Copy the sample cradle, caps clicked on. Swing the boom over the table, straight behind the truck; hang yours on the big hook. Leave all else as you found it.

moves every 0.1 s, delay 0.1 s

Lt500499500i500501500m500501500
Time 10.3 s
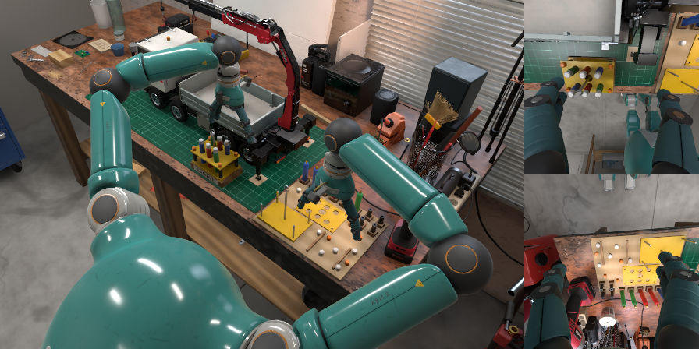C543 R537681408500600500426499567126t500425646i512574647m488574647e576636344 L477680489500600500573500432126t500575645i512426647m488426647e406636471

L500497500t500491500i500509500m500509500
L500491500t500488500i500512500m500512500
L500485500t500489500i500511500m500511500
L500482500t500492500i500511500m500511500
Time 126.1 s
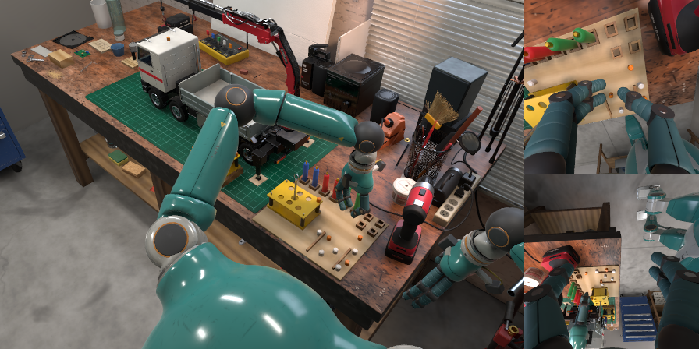C543 R584684370475594523434500425110t500436646i512563647m488563647e630642289 L559703429499600500552500414016t500517645i512484647m488484647e489630440

L512527488500493499500
L505523495
L501518498
L500512500500500500500
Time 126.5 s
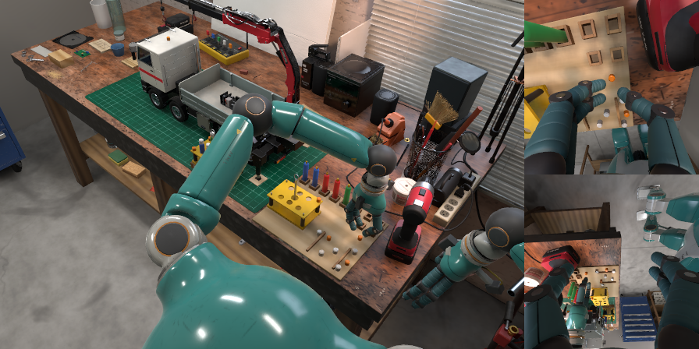C543 R584684370475594523434500425110t500436646i512563647m488563647e630642289 L564714424500600500558500419016t500517645i512484647m488484647e494635440

L500507500
L500503500
L500501500
hold
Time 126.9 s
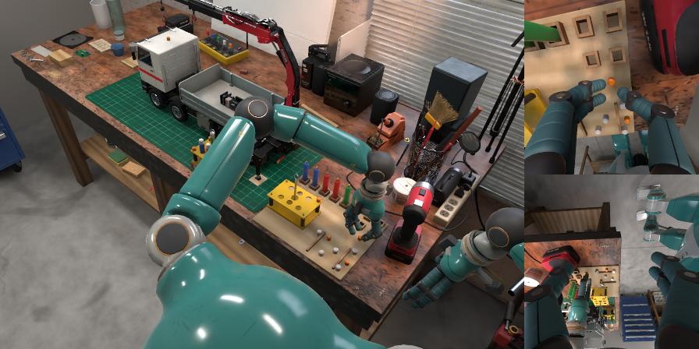C543 R584684370475594523434500425110t500436646i512563647m488563647e630642289 L564716424500600500558500419016t500517645i512484647m488484647e495636440

hold
L500501500
L501503500
L501505500e503499498
L501505500
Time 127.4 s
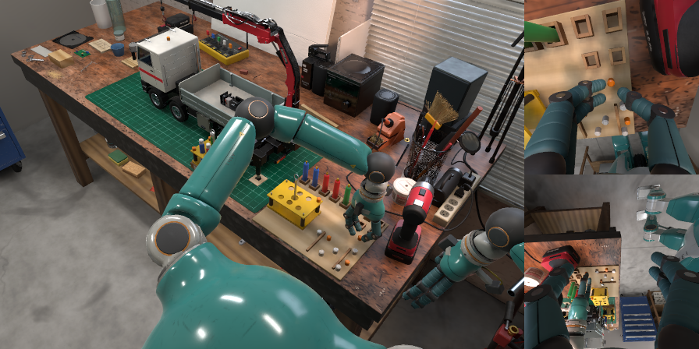C543 R584684370475594523434500425110t500436646i512563647m488563647e630642289 L564718424499600500558500419016t500517645i512484647m488484647e495636439

L501505500
L500506500
L500505500
L500505500
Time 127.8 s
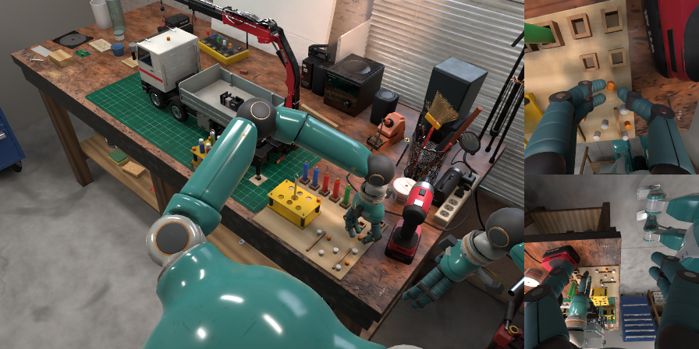C543 R584684370475594523434500425110t500436646i512563647m488563647e630642289 L564720424500600500558500419016t500517645i512484647m488484647e496637439

L500505500
L500506500
L500505500
L500500500
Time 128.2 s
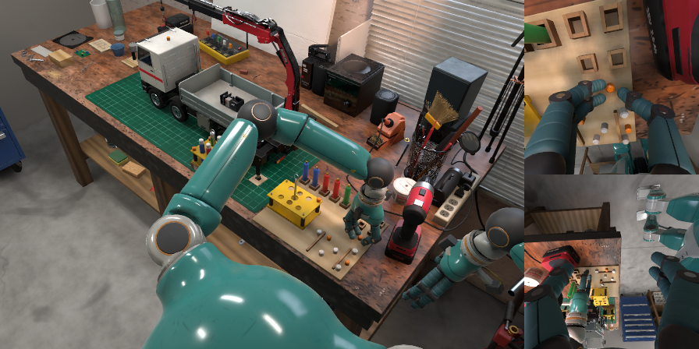C543 R584684370475594523434501425110t500436646i512563647m488563647e630642289 L565721424500600500558500419015t500517645i512484647m488484647e496637440

hold
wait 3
Lt500501501
Lt500497501i500504500m500504500
Lt500496500i500505500m500505500
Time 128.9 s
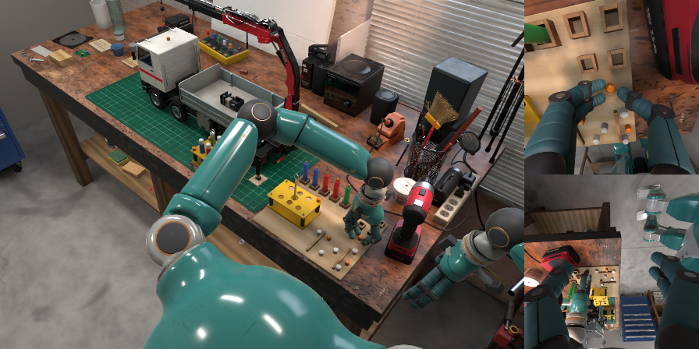C543 R584684370475594523434500425110t500436646i512563647m488563647e630642289 L565721424500600500558500419016t500517645i512484647m488484647e496637440

Lt500495500i500505500m500505500
Lt500494500i500505500m500506500
Lt500495500i500505500m500505500
Lt500500499i500501500m500506500
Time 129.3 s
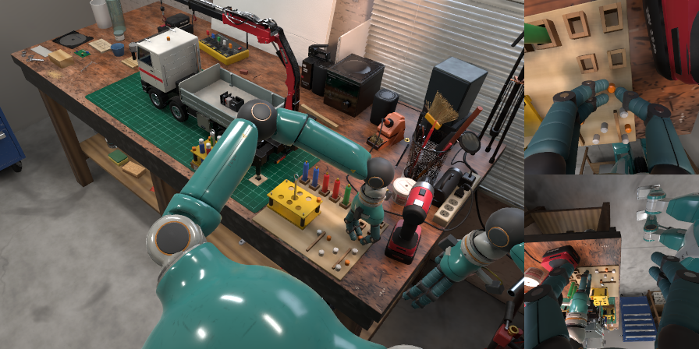C543 R584684370475594523434500425110t500436646i512563647m488563647e630642289 L565721424500600500558500419006t500512646i512488647m488490647e496637440

Lt500497499i500503499m500501499
Lt500496498i500504498m500501499
L499499500t500495499
L499492500
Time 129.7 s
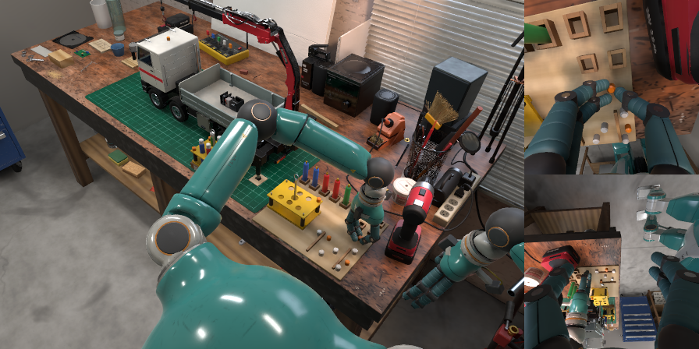C543 R584684370475594523434500425110t500436646i512563647m488563647e630642289 L565721424500600500558500419003t500511646i512489647m488494646e496637440

L499481500500499500500
L495469501501497500500
L488462503501494500500
L475463507502492500500
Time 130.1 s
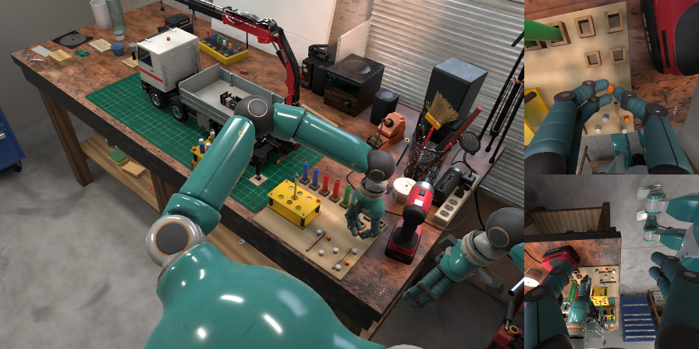C543 R584684370475594523434500425110t500436646i512563647m488563647e630642289 L563711425500600501561501421002t500510646i512488647m488494646e491631439

L463470510502491501500
L454482513501491501500e455483507
L450493514501491501500e452488507
L452499513501491501500
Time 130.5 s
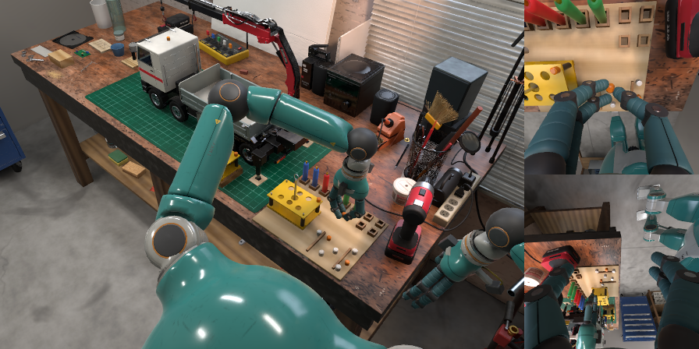C543 R584684370475594523434500425110t500436646i512563647m488563647e630642289 L546700429499600503571503429002t500510646i512488647m488494646e473624442

L456501512501492501500
L464503510501494501500
L473505507501495501500
L485507504
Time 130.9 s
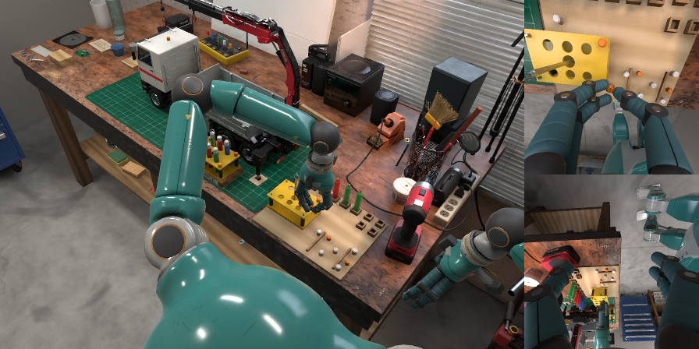C543 R584684370475594523434500425110t500436646i512563647m488563647e630642289 L529701434499600505578504437002t500510646i512488647m488494646e458624444

L494508502
L498507501
L500505500
hold
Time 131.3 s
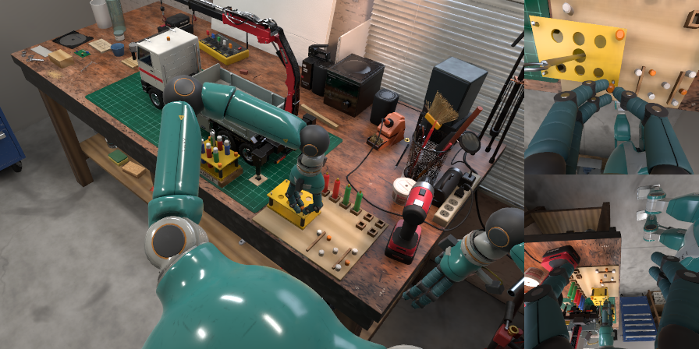C543 R584684370475594523434500425110t500436646i512563647m488563647e630642289 L526704435498600505579505439002t500510646i512488647m488494646e456626444

L501501500
L500501500
hold
hold
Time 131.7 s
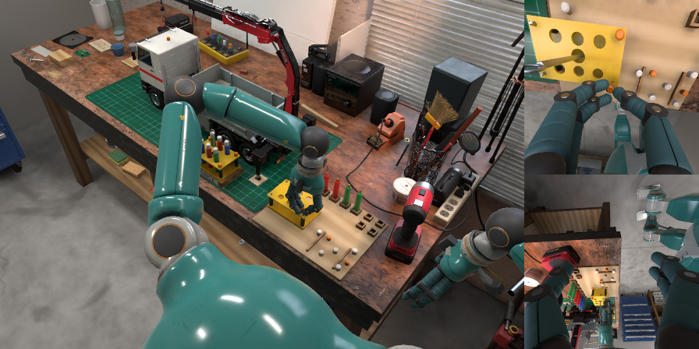C543 R584684370475594523434500425110t500436646i512563647m488563647e630642289 L526705435498600505579505438002t500510646i512488647m488494646e457626445

hold
L501501500502500500500
L502502499505500500500
L503504498505500500500e507494497
L502505499
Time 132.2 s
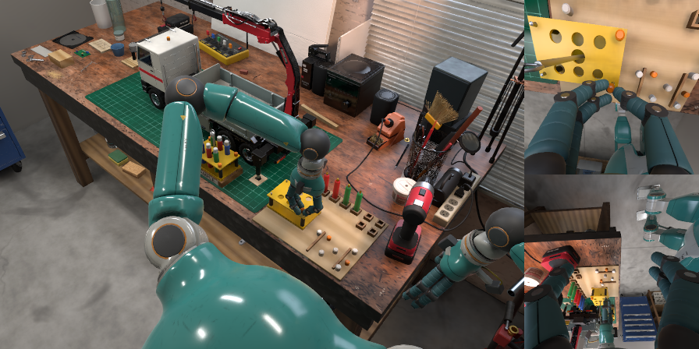C543 R584684370475594523434500425110t500436646i512563647m488563647e630642289 L526705434498600509579508439002t500510646i512488647m488494646e459625444

L500505500501500500500
L499505501
L500504500
hold
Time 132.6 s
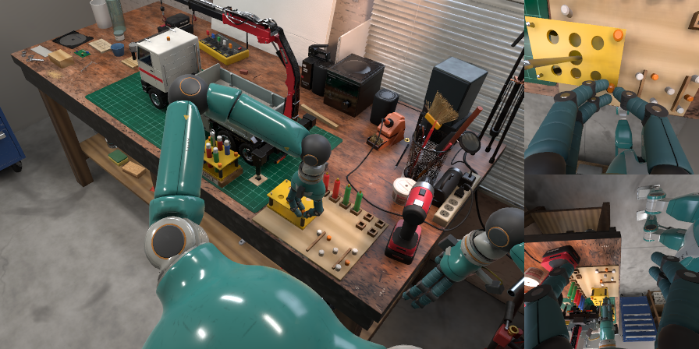C543 R584684370475594523434500425110t500436646i512563647m488563647e630642289 L527708434498599511579508439002t500510646i512488647m488494646e459625444

hold
hold
Lt500499500i500502499
Lt500499500i500501500
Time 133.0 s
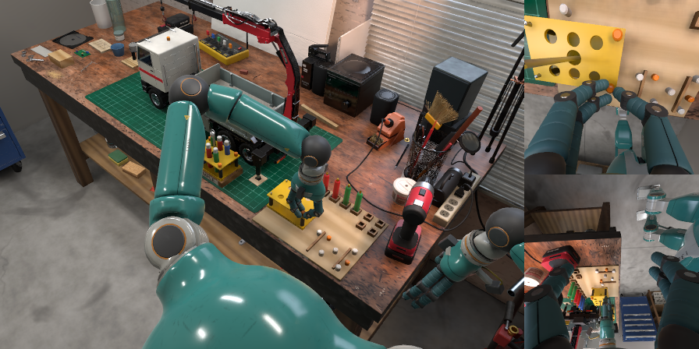C543 R584684370475594523434500425110t500436646i512563647m488563647e630642289 L527708434498599511579508439002t500510646i512488647m488494646e460625444

Lt500502500i500498500m500498500
Lt500503500i500497500m500497500
Lt500504500i500496500m500495500
Lt500506500i500495500m500493501
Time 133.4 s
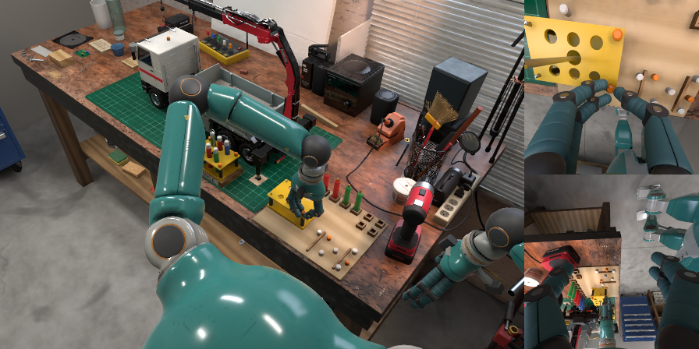C543 R584684370475594523434500425110t500436646i512563647m488563647e630642289 L527708434498599511579508439007t500513646i512486647m488492646e459625444

Li500498499m500493500
Lt500502499m500495500
hold
Li500501500
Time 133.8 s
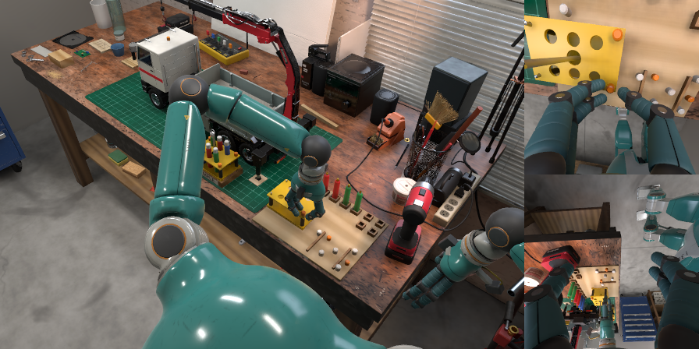C543 R584684370475594523434500425110t500436646i512563647m488563647e630642289 L527708434498599511579508439016t500517645i512483646m488485646e459625444

L500496500499500500500
L500490500496500499500
L498488504494499498500
L494492509493499498500
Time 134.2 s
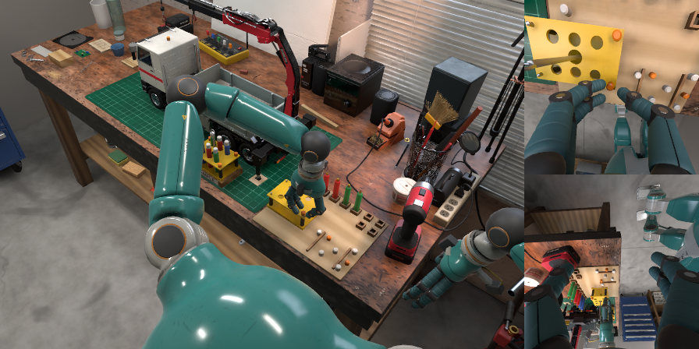C543 R584684370475594523434500425110t500436646i512563647m488563647e630642289 L527705435499600506579504439016t500517645i512484647m488484646e456625444

L492497511494500499500
L493501510
L495504506499500500500
L498506503
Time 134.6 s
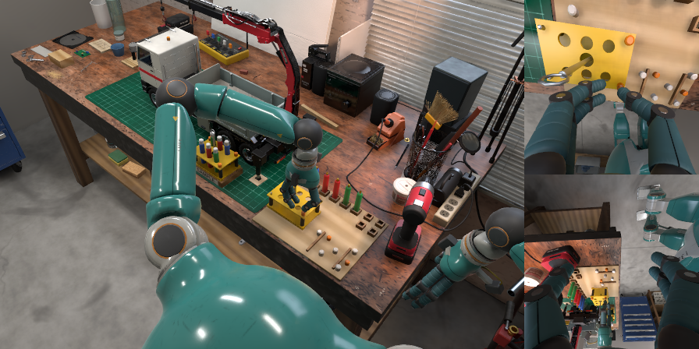C543 R584684370475594523434500425110t500436646i512563647m488563647e630642289 L523705439500600501579500439016t500517645i512484647m488484646e451628445

L500506501
L500506500
L499508500t500502501
L499508501500500501500
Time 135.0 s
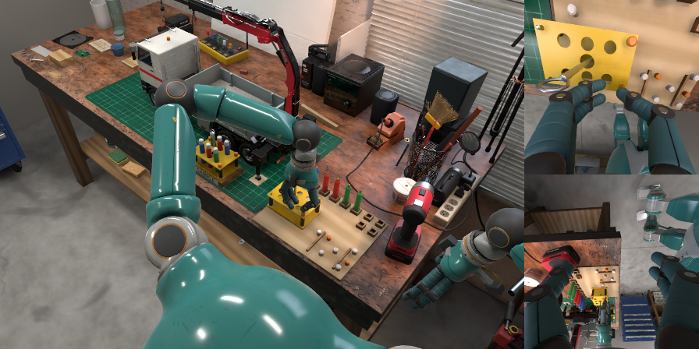C543 R584684370475594523434501425110t500436646i512563647m488563647e630642289 L524706438501600500579499439014t500515644i512484647m488484646e451628445

L499508501t500503502
Lt500504502
L498508501t500505503
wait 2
L499500500500497502500t500506504
L501492499500492502500t500507504
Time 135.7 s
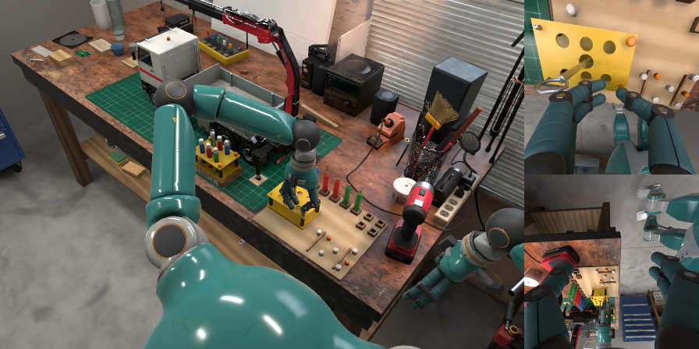C543 R584684370475594523434501425110t500436646i512563647m488563647e630642289 L524705439501600500579499439014t500515644i512484647m488484646e451628445

L509488494501481501500e510488495
L516487490501471500500t500500499e517484493
L519491488501467500500t500497498
L520496488501466500500
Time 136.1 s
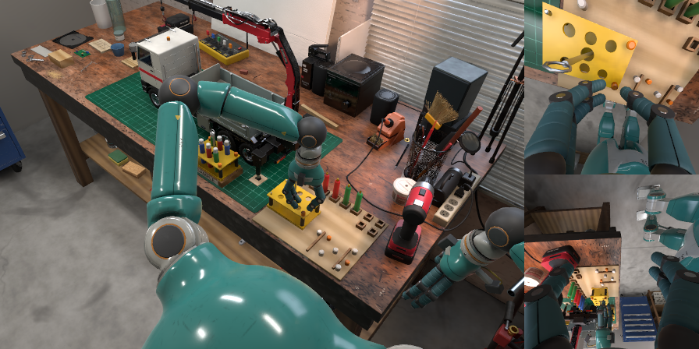C543 R584684370475594523434501425110t500436646i512563647m488563647e630642289 L528701436500600500595500467019t500520647i512484647m488484646e457623443

L521499487500466500500t500498499
L521500486500466500500
L520503487500466500500e525490491
L519506488500467500500
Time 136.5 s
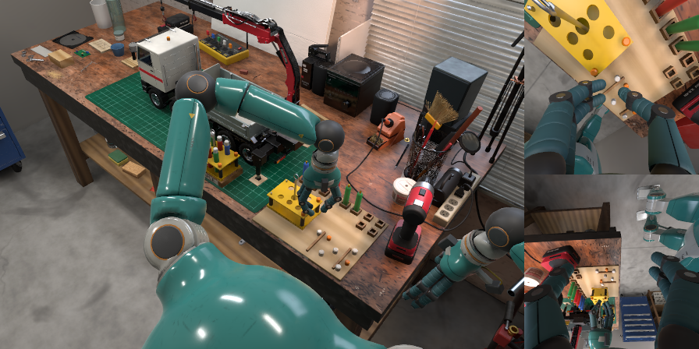C543 R584684370475594523434500425110t500436646i512563647m488563647e630642289 L537701430500600500599500517017t500518646i512484647m488484646e468620440

L517511489501466500500
L515517491501466500500
L511521494500466499500
L507523496500468499500
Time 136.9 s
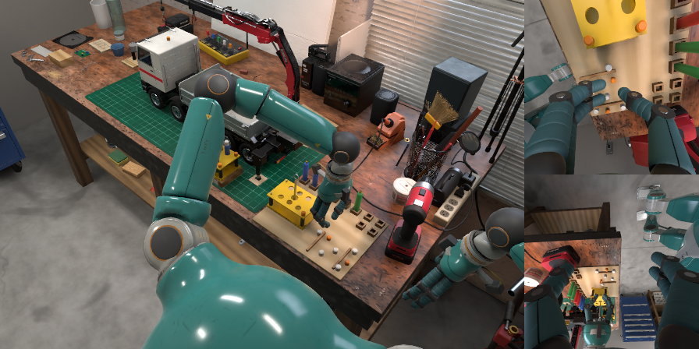C543 R584684370475594523434500425110t500436646i512563647m488563647e630642289 L544706426499600500578500562017t500518646i512484647m488484646e478619438

L503521497500478500500
L501519499500490500500
L500513500500497500500
L500508500
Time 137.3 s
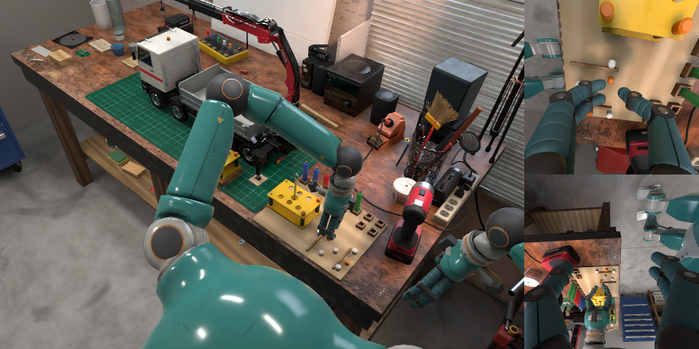C543 R584684370475594523434500425110t500436646i512563647m488563647e630642289 L546715425499600500559501581017t500518646i512484647m488484646e482621438

hold
L500501500
hold
hold
L500501500e502498498
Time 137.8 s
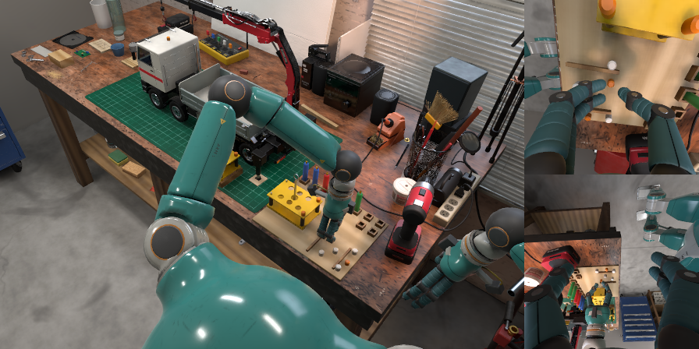C543 R584684370475594523434500425110t500436646i512563647m488563647e630642289 L546716425500600500559500581017t500518646i512484647m488484646e482621438

L501503500
L501505500
L500506500
L500506500
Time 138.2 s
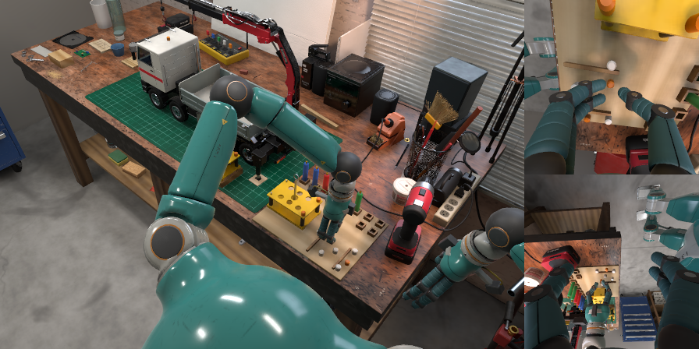C543 R584684370475594523434500425110t500436646i512563647m488563647e630642289 L546718425499600500559500581017t500518646i512484647m488484646e483622438

L500506500
L500506500
L500505500
L500505500
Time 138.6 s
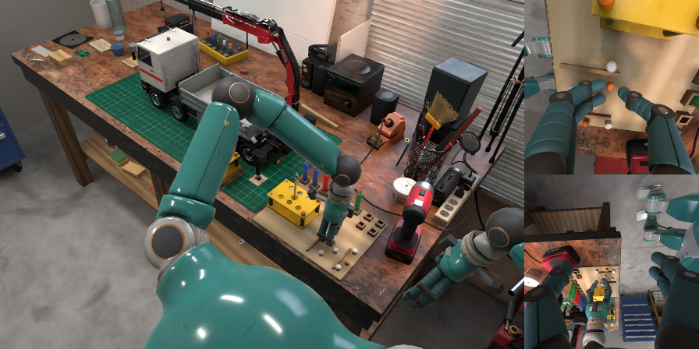C543 R584684370475594523434500425110t500436646i512563647m488563647e630642289 L546720424499600500559501581017t500518646i512484647m488484646e484623438

L500505500
L500504500
L500500500
hold
L500500500
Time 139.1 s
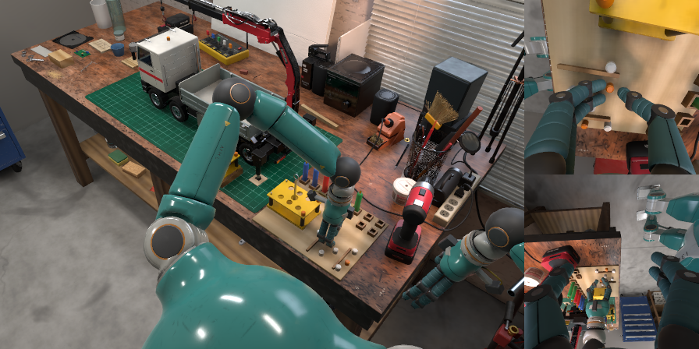C543 R584684370475594523434500425110t500436646i512563647m488563647e630642289 L546721425500600500559500581016t500517645i512484647m488484646e484623438

hold
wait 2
Lt500495500i500505500m500504500
hold
Lt500495500i500505500
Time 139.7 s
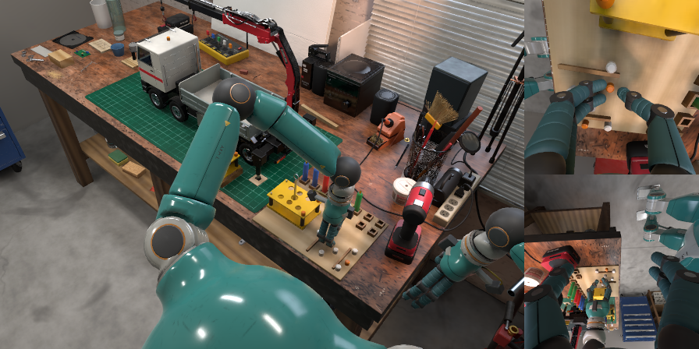C543 R584684370475594523434500425110t500436646i512563647m488563647e630642289 L546721425500600500559500581010t500514646i512487647m488487646e484623438

Lt500495500i500505500m500504500
Lt500497500i500502500m500504500
Lt500500499i500500499m500504501
Lt500501499i500500499m500504500
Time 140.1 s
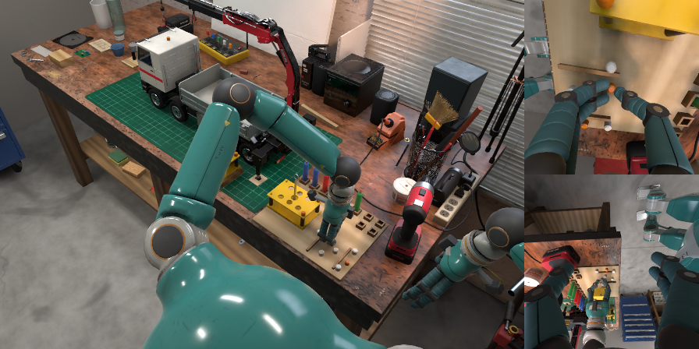C543 R584684370475594523434500425110t500436646i512563647m488563647e630642289 L546721425500600500559500581006t500512646i512488647m488491647e484623438

Lm500505500
Lt500497499i500503499m500501499
Lt500495499m500500499
L500495500t500496499
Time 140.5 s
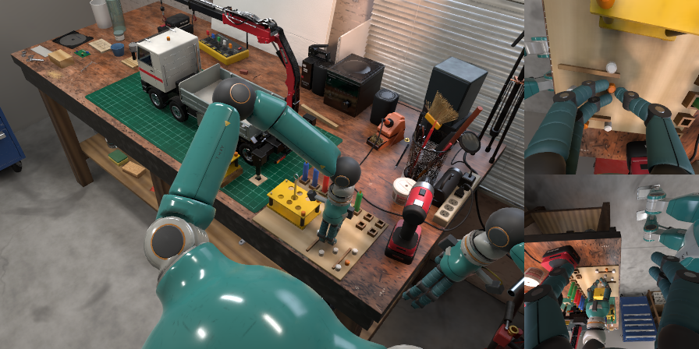C543 R584684370475594523434500425110t500436646i512563647m488563647e630642289 L546721425499600500559500581004t500512645i512488647m488494646e484623438

L500487500i500504499
L499476499
L497466499
L492459498e479487498
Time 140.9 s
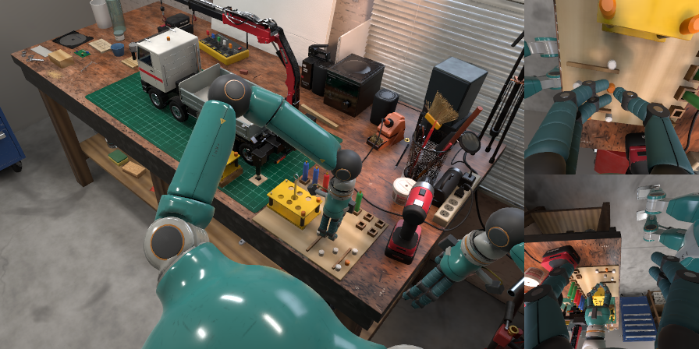C543 R584684370475594523434500425110t500436646i512563647m488563647e630642289 L545711424500600500559500581003t500511645i512488647m488493646e480619437

L484456498500500501500e472490501
L473461498499500502500e465495505
L462471497e457501508
L454484499e452510511
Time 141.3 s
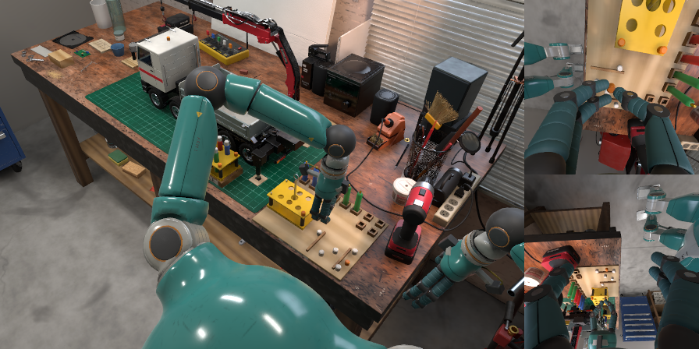C543 R584684370475594523434500425110t500436646i512563647m488563647e630642289 L534695423499600499559501581003t500511645i512488647m488493646e465617439

L450494503499500501500e450514509
L454499513e451513505
L461500526499500502500e457512501
L471501538
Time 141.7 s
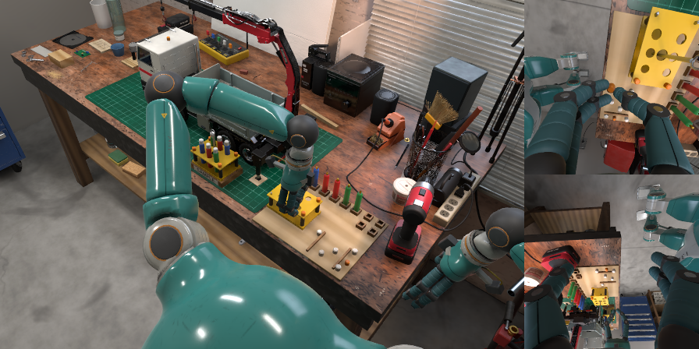C543 R584684370475594523434501425110t500436646i512563647m488563647e630642289 L515693429498600499559502581003t500511645i512488647m488493646e444622441

L482501546
L490504547500500501500
L493509543
L495515533500500501500
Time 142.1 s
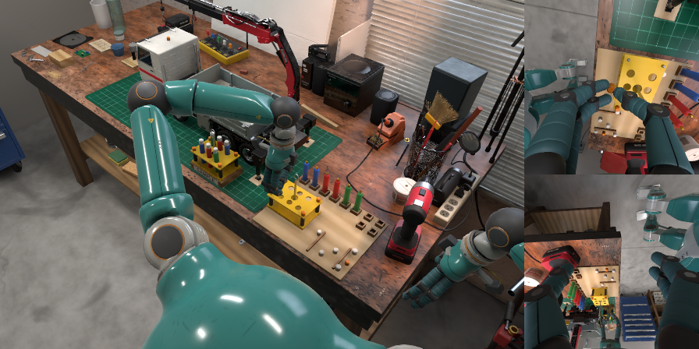C543 R584684370475594523434501425110t500436646i512563647m488563647e630642289 L508695448496600498558504581003t500511645i512488647m488493646e437628442

L497519521
L499519510
L500514503
L501509501
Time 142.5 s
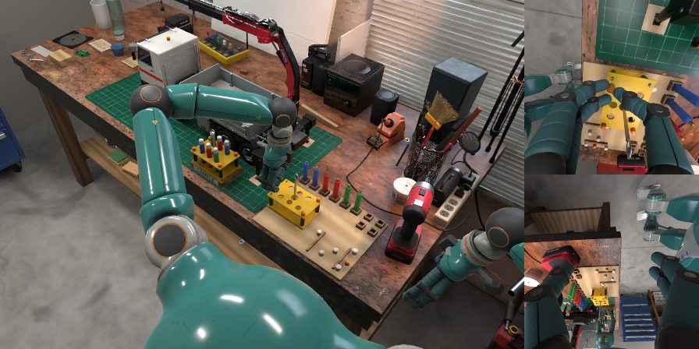C543 R584684370475594523434500425110t500436646i512563647m488563647e630642289 L507703454496600498558504581003t500511645i512488647m488493646e438631444

L500505500
L500503499
L500502500
L500502500
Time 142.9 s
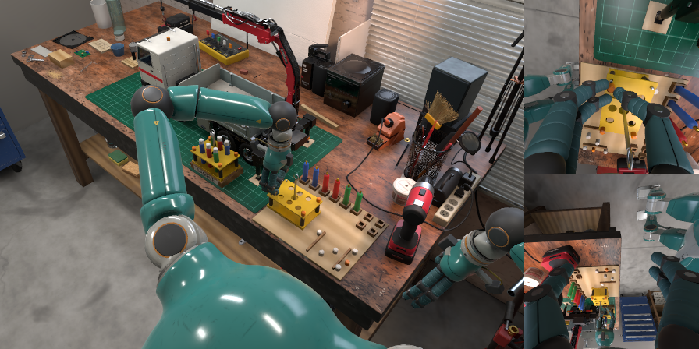C543 R584684370475594523434500425110t500436646i512563647m488563647e630642289 L507705454496600498558504581003t500511645i512488647m488493646e438632444

hold
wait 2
L499500501
L498501502499500500500
L497503502
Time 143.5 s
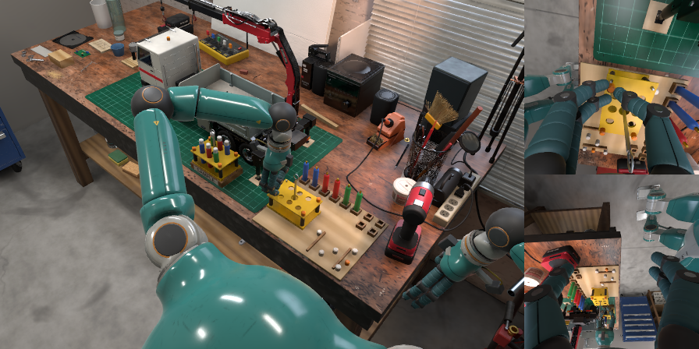C543 R584684370475594523434500425110t500436646i512563647m488563647e630642289 L507705454496600498558504581003t500511645i512488647m488493646e437632444

L498504501e499498499
L499505500
L500505499
L500505500
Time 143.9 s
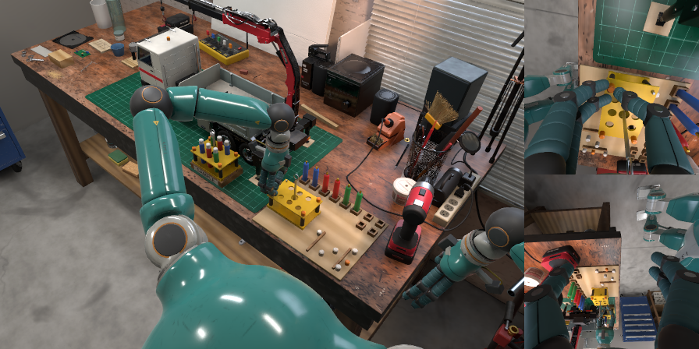C543 R584684370475594523434500425110t500436646i512563647m488563647e630642289 L506707455496600497558505581003t500511645i512488647m488493646e437632444

hold
hold
hold
L500500500t500499500i500503499
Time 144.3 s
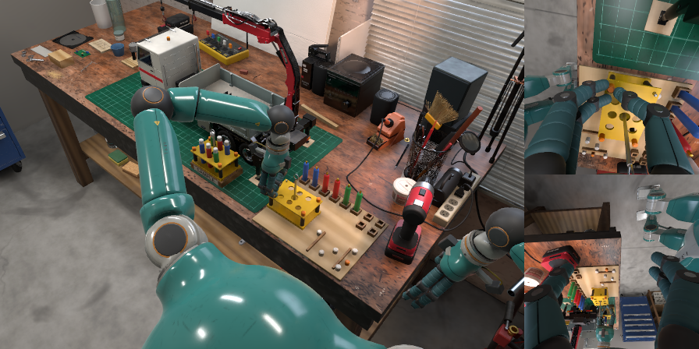C543 R584684370475594523434500425110t500436646i512563647m488563647e630642289 L506708455495600497558505581003t500511645i512488647m488493646e437632444

Lt500499500i500501500
Lt500501500i500499500m500499500
Lt500503500i500497500m500497500
Lt500504500i500496500m500495500
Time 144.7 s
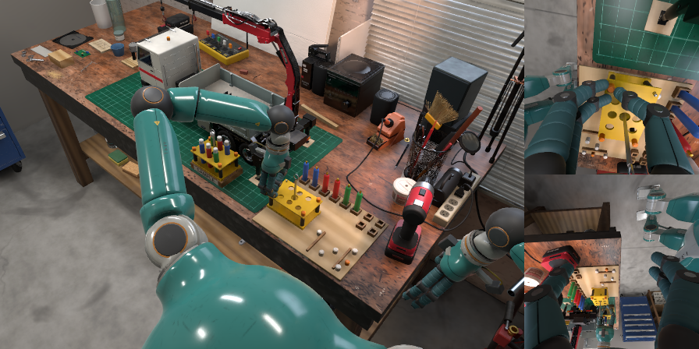C543 R584684370475594523434500425110t500436646i512563647m488563647e630642289 L506708455496600497558505581005t500512645i512487647m488493646e437632444

Lt500504500i500496500
Li500498500m500494501
hold
L500498500500500499500t500501500m500496501
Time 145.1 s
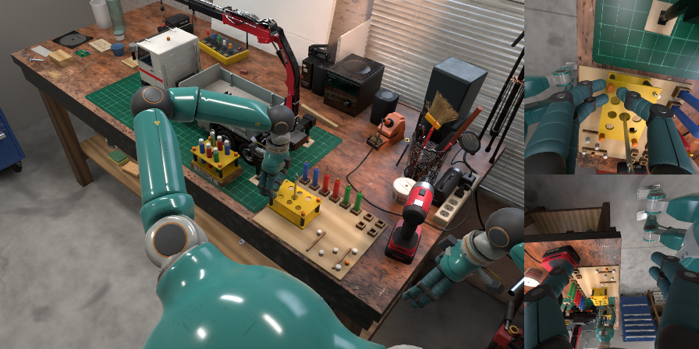C543 R584684370475594523434500425110t500436646i512563647m488563647e630642289 L506708455496600497558505581014t500516645i512484647m488487646e437632444

L500492500501500498500
L498488498501500498500
L493491494502500497500
L490496492502500497500
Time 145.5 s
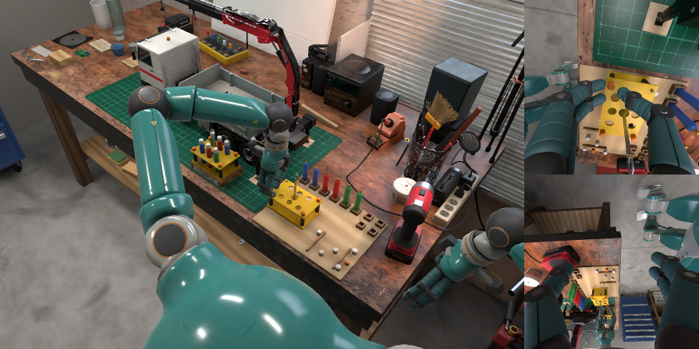C543 R584684370475594523434500425110t500436646i512563647m488563647e630642289 L506704454498600498558502581016t500517645i512484647m488485647e433632443

L490500493
L494503495
L497506497
L499507499
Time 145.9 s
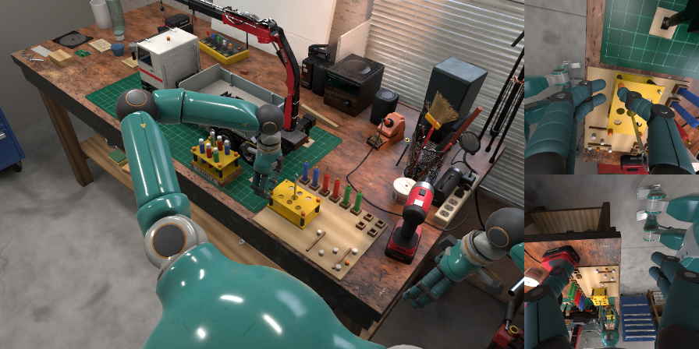C543 R584684370475594523434500425110t500436646i512563647m488563647e630642289 L503705451500600500558500581016t500517645i512484647m488484647e430633442

L500506500
L499507500
L499508499t500502501
L499508499t500503502
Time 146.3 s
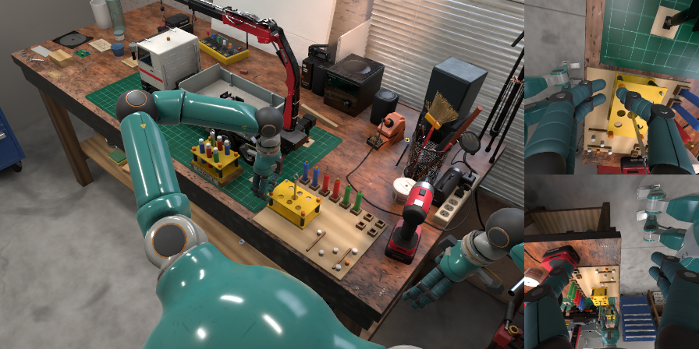C543 R584684370475594523434501425110t500436646i512563647m488563647e630642289 L503706452501600501558499581014t500515644i512484647m488484647e429633442

hold
Lt500504502
Lt500505503
hold
L499505498
L500500495t500506503
